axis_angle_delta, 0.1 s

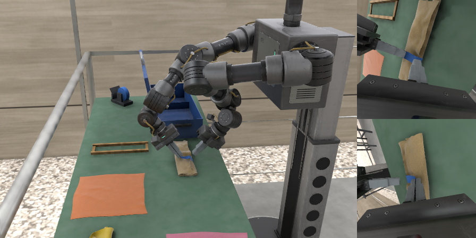R 479 23 39, -58 14 -80, 81 3 -58, 1. L 409 30 49, 60 -19 -78, -80 -8 -60, 0. Base. Camera 642 1306 786, -11 -90 -41, -99 13 0

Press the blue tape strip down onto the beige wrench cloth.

right position: 0.0 0.0 0.0; gripper: 0.0
left position: 1.2 -0.1 0.1; rotation: 0.37 -0.91 0.19 2.9
base: 0.0 0.0 0.0
